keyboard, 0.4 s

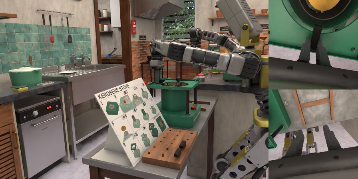R 394 166 1518, 0 100 0, 43 0 90, 45. L 129 224 1336, 0 100 0, -44 0 -90, 13. Base. Camera 1207, -1 20 98, 100 4 0

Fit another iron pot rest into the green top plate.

L> r1 z12
